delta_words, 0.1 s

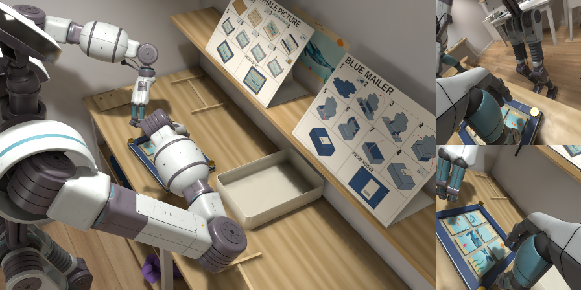R -100 1169 1204, 1 100 0, 49 0 87, 59, tips 21 18 154, 33 98 155, 9 98 155. L -246 1187 1417, -1 100 0, 2 0 100, 60, tips 21 -18 153, 33 -98 155, 9 -98 154. Base. Camera 1342, 4 68 73, 100 -5 0

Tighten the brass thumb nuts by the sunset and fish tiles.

R right 0 tipaway 0 open 1t500500500i500500500m500500500 L right 8 up 10 away 5 ccw 17 open 1t500500500i500500500m500500500 B500500500
